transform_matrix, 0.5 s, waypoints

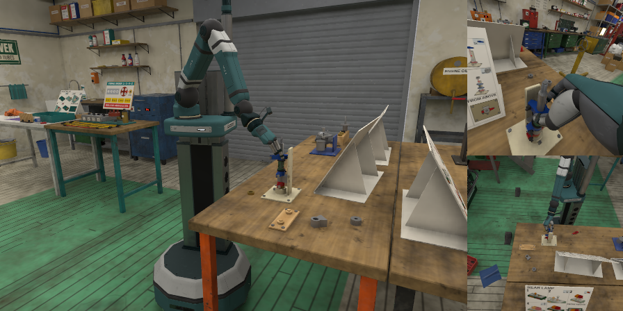R 308 491 162, -22 48 -85, 91 41 0, 12, tips 16 27 124, 16 63 125, 6 45 63. Base. Camera 1447 654 471, -92 -28 -26, -29 96 -2
matrix: -0.349 0.911 -0.222 0.308 0.775 0.413 0.479 0.491 0.527 -0.005 -0.850 0.162; gripper: 0.012; thumb: 0.016 0.027 0.124; index: 0.016 0.063 0.125; middle: 0.006 0.045 0.063
base: 0.000 0.000 0.000

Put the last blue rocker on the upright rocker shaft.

matrix: -0.348 0.911 -0.219 0.308 0.776 0.411 0.478 0.491 0.526 -0.004 -0.850 0.161; gripper: 0.018; thumb: 0.016 0.022 0.124; index: 0.016 0.068 0.125; middle: 0.006 0.044 0.064
